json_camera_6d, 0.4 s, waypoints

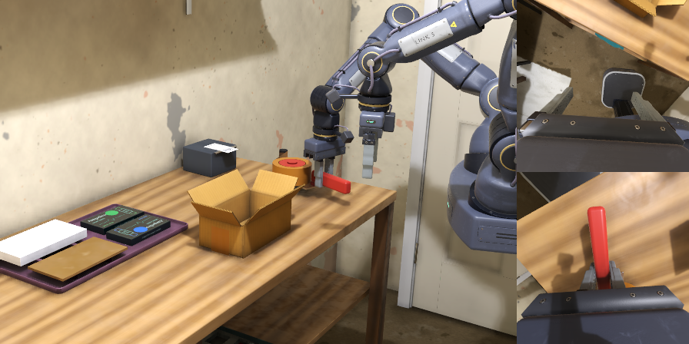R 173 25 2005, -2 95 31, -77 18 -61, 22. L 237 -17 1596, -2 95 31, 22 -30 93, 110. Base. Camera 691, 2 -95 -31
{"right": {"position": [0.173, 0.025, 2.005], "rotation": [0.633, 0.251, -0.732, -0.774, 0.181, -0.607], "gripper": 0.022}, "left": {"position": [0.237, -0.017, 1.596], "rotation": [-0.975, -0.088, 0.204, 0.221, -0.298, 0.928], "gripper": 0.110}, "base": [0.000, 0.000, 0.000]}

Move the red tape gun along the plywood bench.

{"right": {"position": [0.171, 0.027, 2.031], "rotation": [0.813, 0.207, -0.545, -0.582, 0.243, -0.776], "gripper": 0.000}, "left": {"position": [0.237, -0.017, 1.596], "rotation": [-0.975, -0.089, 0.204, 0.221, -0.298, 0.929], "gripper": 0.110}, "base": [0.000, 0.000, 0.000]}
